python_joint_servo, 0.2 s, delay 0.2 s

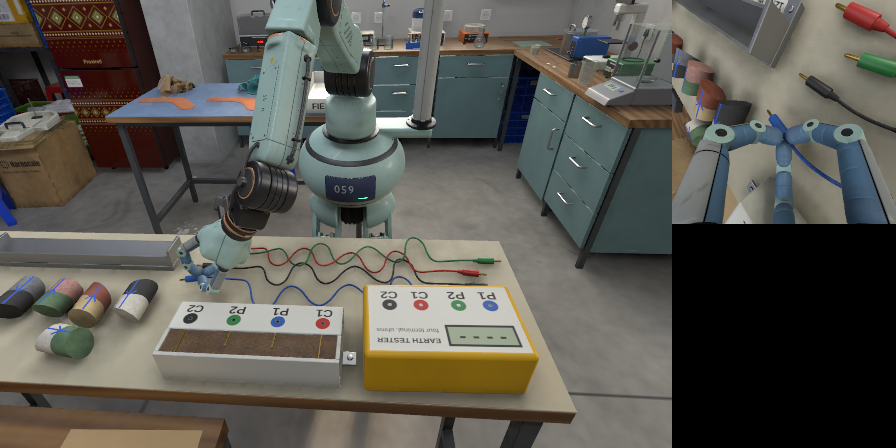R joints 12 45 90 -55 47 -58, 517 -273 32, -3 -62 -78, 2 78 -62, 6, tips 0 -11 132, 10 5 132, -9 5 132. Torso joints 281. Base. Camera 1052 30 516, -83 -6 -56, -6 100 -3
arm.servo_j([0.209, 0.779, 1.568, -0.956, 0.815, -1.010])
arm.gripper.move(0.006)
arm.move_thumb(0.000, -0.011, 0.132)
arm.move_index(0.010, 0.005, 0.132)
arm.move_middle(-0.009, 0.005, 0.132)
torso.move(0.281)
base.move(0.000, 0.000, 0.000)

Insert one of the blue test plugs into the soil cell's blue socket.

arm.servo_j([0.209, 0.757, 1.569, -0.940, 0.828, -1.033])
arm.gripper.move(0.000)
arm.move_thumb(0.000, -0.010, 0.132)
arm.move_index(0.007, 0.004, 0.130)
arm.move_middle(-0.005, 0.004, 0.130)
